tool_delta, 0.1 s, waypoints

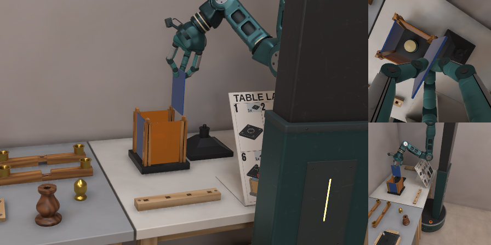R 5 308 1408, -21 93 30, 93 9 36, 1, tips 0 -11 153, 7 4 152, -7 4 152. Base. Camera 1350, 2 31 95, 100 -5 0

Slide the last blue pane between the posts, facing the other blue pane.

R497501507500500500499t500512494i495492495m506492495 B500500500
